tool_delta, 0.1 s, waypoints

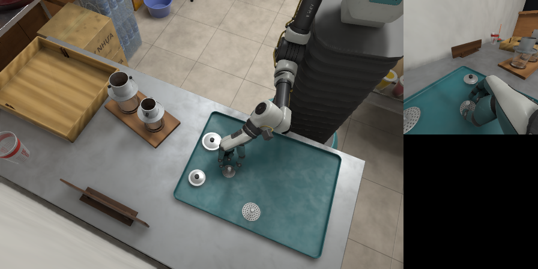R 92 906 336, -6 80 -60, -100 -6 2, 15, tips 15 25 125, 15 68 126, 6 44 74, -10 40 66, -22 39 60. Base. Camera 943, 0 89 45, 100 0 0

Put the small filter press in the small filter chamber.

R501500500500501500498t500503500i500497500m500500500r500500500l501500500 B500500500
